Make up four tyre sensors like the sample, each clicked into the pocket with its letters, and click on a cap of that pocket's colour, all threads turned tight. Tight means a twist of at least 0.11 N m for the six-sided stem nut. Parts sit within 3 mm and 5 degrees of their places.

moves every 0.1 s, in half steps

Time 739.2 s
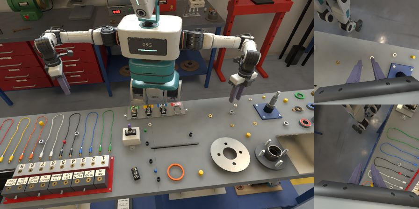C547 R376666435500600500533500406034e350622501 L602686432499600499591502542036e622637501

L544542515e494474536
L521528506
L507514501501498498500
hold
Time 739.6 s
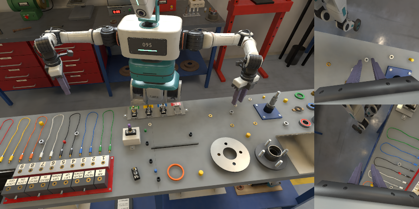C547 R375665435500600500533500406034e350623501 L606691433499600500590500544036e621634506

hold
hold
L500516500
L500532500
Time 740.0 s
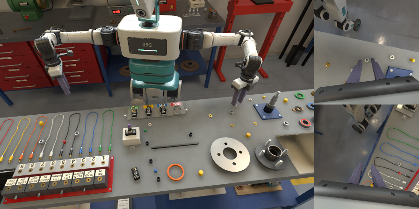C547 R375665435500600500533500406034e350623501 L606692433500600500590500544036e621634506

L500532500
L500522500
L500510500
hold
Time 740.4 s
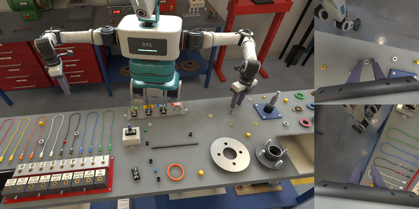C547 R375665435500600500533500406034e350623501 L606697433500600500590500544036e621633506

hold
L500500500498500499464
hold
hold
hold
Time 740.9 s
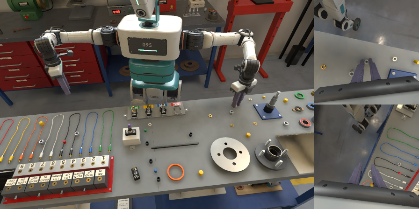C547 R375665435500600500533500406034e350623501 L606697433500600500590500544015e621633507

hold
hold
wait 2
L496476499e500508497
L488452496
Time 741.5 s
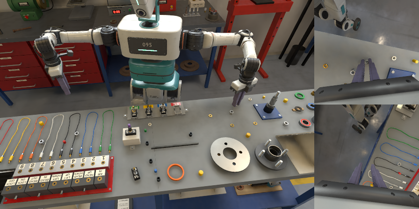C547 R376665435500600500533500406034e350622501 L605694433500600499590500544015e621634507

L464444487
L436448477
L417462469
L408478464
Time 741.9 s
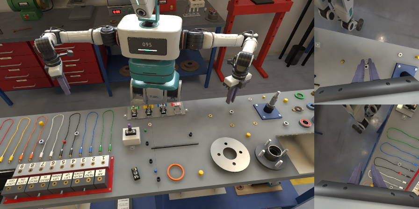C547 R375666435500600500533500406034e350622502 L591684427501600500590499544015e623631496

L405488465
L404490463
L404488463
L402486465
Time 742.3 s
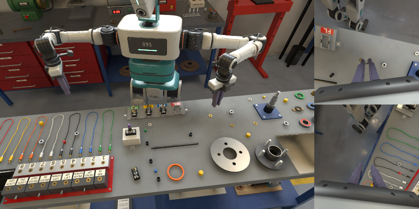C547 R375665435500600500533500406034e350622501 L569681420501600500590499544015e623624474

L403488468
L402488475
L400488486e459464408
L399486498
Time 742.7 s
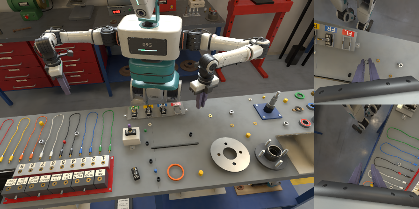C547 R376666435500600500533500406034e350622501 L548679415501600500590499544015e616617451

L400486506
L399488514
L398488518
L398488518
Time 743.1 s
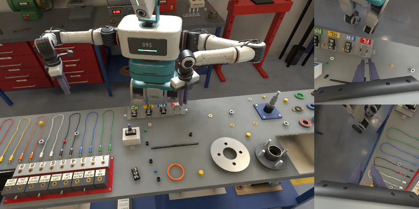C547 R376665435500600500533500406034e350623501 L525676419501600500590499544015e601610433

L398488515e415468434
L402492513e410470443
L416502515e423482456
L436512513e438496468
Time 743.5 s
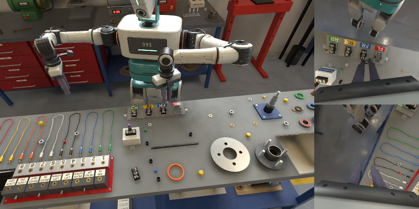C547 R375666435500600500533500406034e350622501 L505675422501600500590499544015e581604420

L465514505e467502484
L489510501
hold
L501502498
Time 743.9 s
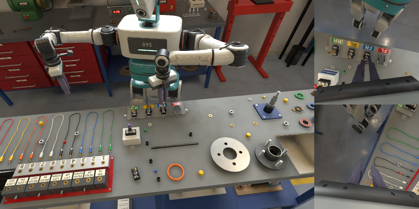C547 R376665435500600500533500406034e350622501 L502677423500600500590500544015e577605417

hold
hold
L500504500
L500508500
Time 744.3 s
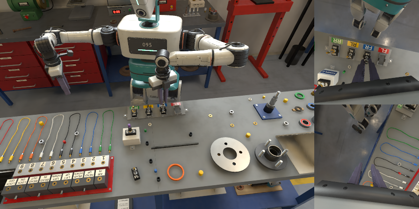C547 R375665435500600500533500406034e350622501 L502678422500600500590500544015e577605417

L500516500
L500522500
L502524501
L502526501
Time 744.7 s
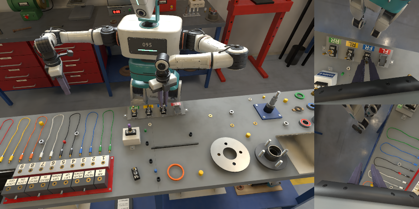C547 R375665435500600500533500406034e350622501 L503682422500600500590500544015e577607417

L500532500
L500538500
L500534500
L500526500
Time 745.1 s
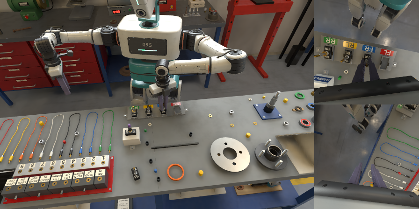C547 R375665435500600500533500406034e350622501 L502690423500600500590500544015e576611415

L500514500
hold
L500502500
hold
L500502500502500501511
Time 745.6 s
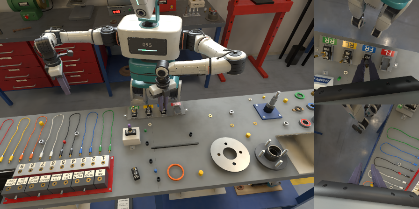C547 R375665435500600500533500406034e350622501 L502691423500600500590500544015e576612415

hold
L500502500500500500500
hold
L500496500500500500503
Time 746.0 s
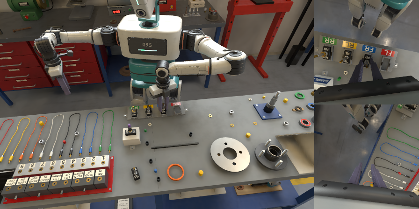C547 R375666435500600500533500406034e350622501 L502691423500600500590500544029e576612415

L500476500500498500500
L503450500500496500504
L513426497500492500500e519458518
L529418495500490500500e534456528
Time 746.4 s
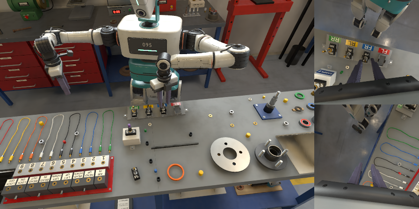C547 R375666435500600500533500406034e350622501 L504679422500600500588501548033e579607417

L560442492500488500500
L588474489501486498500
L602498485501484498500
L604506486501486498500
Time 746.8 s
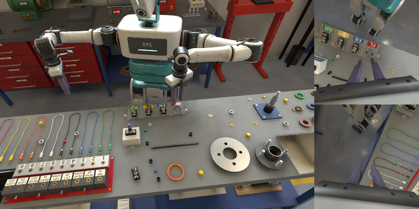C547 R376665435500600500533500406034e350622501 L524673419499600500582501557033e596607428

L604510486501486498500
L604510486501486498500
L604510486500486497500
L604510489498486499500
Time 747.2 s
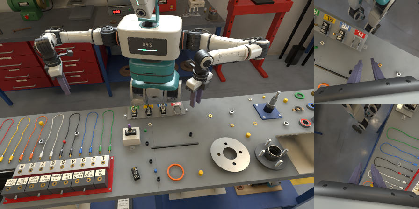C547 R375665435500600500533500406034e350622502 L546675416499600500576501565033e613615446

L605510497500486497500
L605510507500486497500
L600510519500484497500
L599510531500484497500
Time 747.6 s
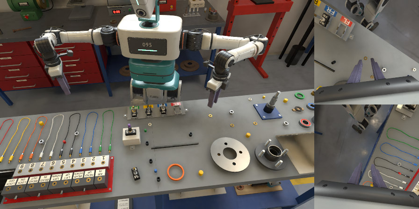C547 R375665435500600500533500406034e350622502 L566677418499600500569500573033e622622467

L598510538501486498500e514538604
L597510539501486498500e508542599
L594510540501486498500e500540592
L595510541500486497500e493526592
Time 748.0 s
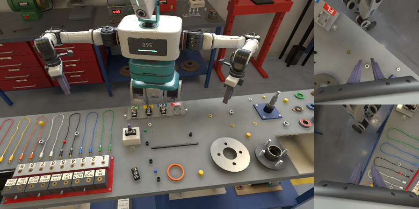C547 R375665435500600500533500406034e350623501 L590680428499600500559501581033e624631490

L595508541500486497500e488504585
L595508541501486498500e486480581
L597510539501486498500e485464573
L597510539501486498500e484470561
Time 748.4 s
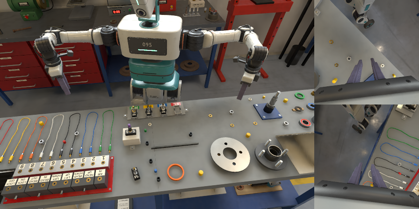C547 R375666435500600500533500406034e350622502 L609682435499600500551500586033e621628508

L597510539500486497500e483484550
L591516537498486499500e484494539
L569534530500488500500e489500527
L545544518500492497500e493502515
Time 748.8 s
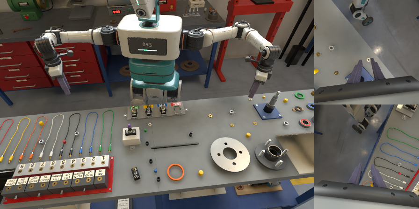C547 R375666435500600500533500406034e350622501 L629687444499600500542500591033e618626517

L522534508500496497500e497502507
L506516502e499502502
L500506500e499504502
hold
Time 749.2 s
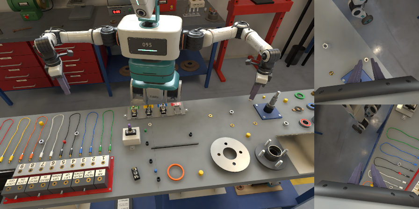C547 R375665435500600500533500406034e350622501 L630691444500600500541500591033e617627518

hold
hold
L498516499
L497532500
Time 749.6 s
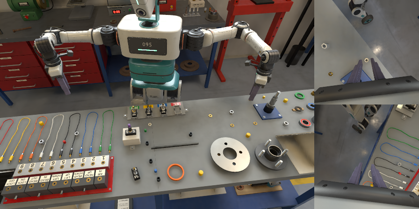C547 R375666435500600500533500406034e350622502 L630694444500600500541500591033e617627518

L498532499
L500522500
hold
hold
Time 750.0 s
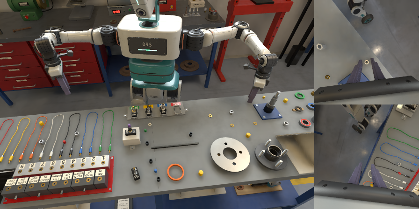C547 R375665435500600500533500406034e350622502 L630697444500600500541500591033e617627518

L500500500
L500500500500500500467
hold
hold
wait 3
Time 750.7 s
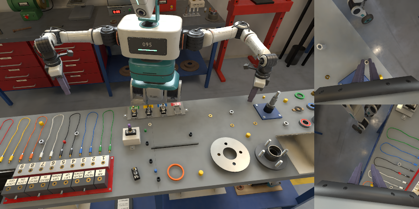C547 R375665435500600500533500406034e350622502 L630697444500600500541500591016e617627518

hold
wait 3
L497476497
L488452496
L461444484e506502487
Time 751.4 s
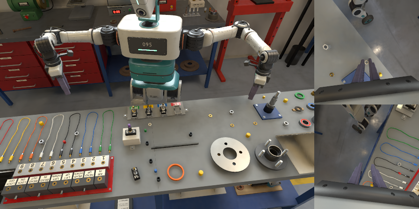C547 R376665435500600500533500406034e350622502 L629692444500600500541500591016e617626518

L436448471
L418464465
L408482462
L405490459e518500445
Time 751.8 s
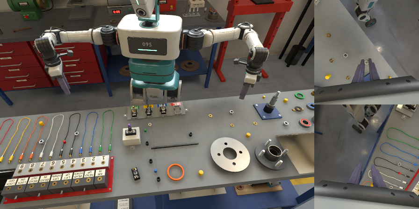C547 R375665435500600500533500406034e350622502 L612684437501600500541500591016e620626511

L402490459e518504433
L402490459
L405490459
L405490459
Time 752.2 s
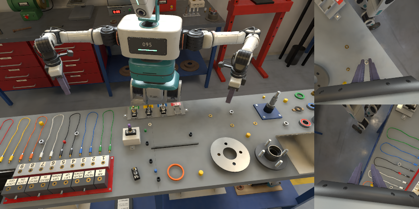C547 R375665435500600500533500406034e350622502 L588681427501600500541500591016e624625494

L405488459
L405490459
L403490461
L402488465
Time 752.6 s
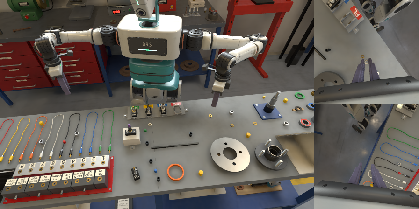C547 R375665435500600500533500406034e350622501 L567679418501600500541500591016e623623470

L400488471
L399490482
L397490494
L395488503e448486409
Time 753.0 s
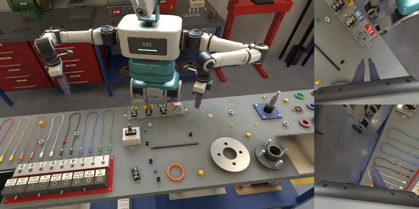C547 R375665435500600500533500406034e350622501 L547677415501600500541500591016e614622447

L395488506e439482413
L397490507e427478415
L396490508
L396490508
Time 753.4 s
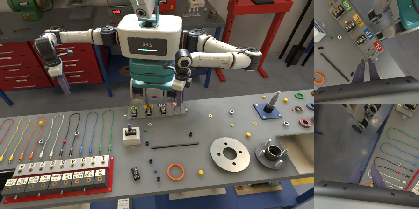C547 R376665435500600500533500406034e350622501 L521674417501600500541500591016e597617428

L396490508
L396488508
L397488507
L397492507
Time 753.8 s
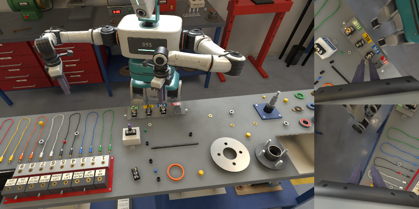C547 R375665435500600500533500406034e350622501 L498672419501600500541499591016e575614414

L401498508e402486472
L421516506e424494483
L446532503
L475528503
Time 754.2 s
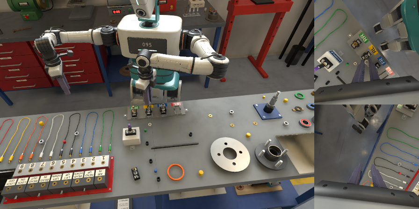C547 R375666435500600500533500406034e350622501 L483676420501600500541500591016e557613410

L493514499
L500506500
hold
hold
L500506500
